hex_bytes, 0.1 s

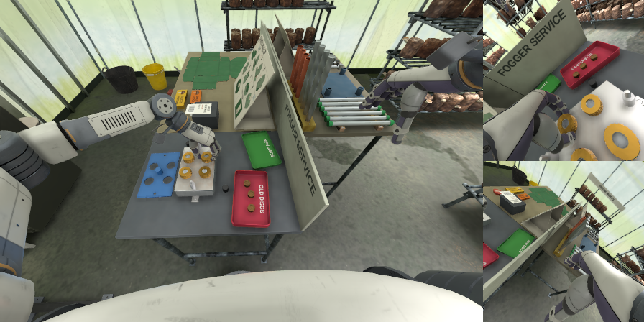R 307 244 306, 0 100 0, -10 0 99, 96, tips 15 -12 123, 21 106 124, 4 106 125, -13 107 122, -28 104 102. L -129 494 409, 0 100 0, -100 0 5, 33, tips 17 -21 124, 24 -68 125, 6 -70 125, -9 -40 58, -21 -41 52. Base. Head -6 52. Camera 556, 0 79 61, 100 0 0

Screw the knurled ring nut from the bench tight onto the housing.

8008008008008008000008008008008008008008008008008008008008008008008008008008057F19FACFF8008008008008008008008008008008008007FB7F27F1800800800800800
